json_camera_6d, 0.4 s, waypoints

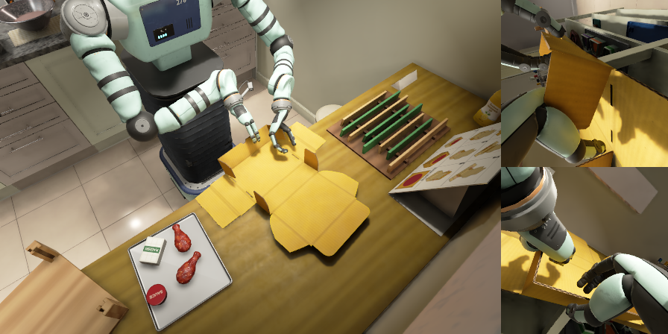R 14 -102 871, 38 73 57, 25 51 -82, 26, tips 13 22 104, 18 60 106, 4 61 105. L 123 -66 855, 56 82 11, 74 -56 36, 30, tips 13 -16 104, 18 -59 105, 3 -59 105. Base. Camera 1445, -3 -57 -82
{"right": {"position": [0.014, -0.102, 0.871], "rotation": [0.892, -0.452, -0.010, 0.250, 0.511, -0.822], "gripper": 0.026, "thumb": [0.013, 0.022, 0.104], "index": [0.018, 0.060, 0.106], "middle": [0.004, 0.061, 0.105]}, "left": {"position": [0.123, -0.066, 0.855], "rotation": [-0.356, 0.118, 0.927, 0.745, -0.564, 0.358], "gripper": 0.030, "thumb": [0.013, -0.016, 0.104], "index": [0.018, -0.059, 0.105], "middle": [0.003, -0.059, 0.105]}, "base": [0.000, 0.000, 0.000]}

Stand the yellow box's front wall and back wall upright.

{"right": {"position": [0.015, -0.102, 0.871], "rotation": [0.888, -0.459, -0.005, 0.252, 0.497, -0.831], "gripper": 0.030, "thumb": [0.013, 0.019, 0.105], "index": [0.018, 0.060, 0.106], "middle": [0.004, 0.061, 0.106]}, "left": {"position": [0.134, -0.067, 0.849], "rotation": [-0.448, -0.020, 0.894, 0.745, -0.561, 0.362], "gripper": 0.031, "thumb": [0.013, -0.016, 0.104], "index": [0.017, -0.061, 0.105], "middle": [0.003, -0.060, 0.105]}, "base": [0.000, 0.000, 0.000]}
